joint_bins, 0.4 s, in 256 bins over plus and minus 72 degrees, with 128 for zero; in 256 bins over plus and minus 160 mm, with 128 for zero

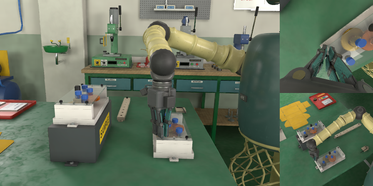R joints 109 3 78 94 109 78 -31, 621 263 943, 0 1 -100, -88 -48 0, 8. Torso joints 552. Base. Camera 762 1029 1271, -9 -97 -25, -100 9 2

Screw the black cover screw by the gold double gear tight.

136 126 120 130 135 120 207 0 128 128 128 128
